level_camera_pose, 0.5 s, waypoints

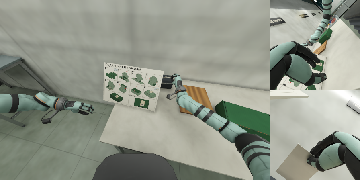R 270 427 509, -9 43 90, 7 -90 43, 0, tips 13 34 103, 18 43 104, 4 43 105. L -251 448 239, 50 87 4, -86 50 -7, 24, tips 13 -21 104, 18 -58 105, 4 -58 106. Base. Head 0 43. Camera 1410, 0 74 67, 100 0 0
R568607377491543590507410543000t500500500i500500500m500500500 L437612310550587504414550493024t500500500i500500500m500500500 B500500500 E500500

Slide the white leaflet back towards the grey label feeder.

R578606361491543590507410543000t501509496i499493497m499495498 L433616332554583516420556478027t500501500i500498500m500499499
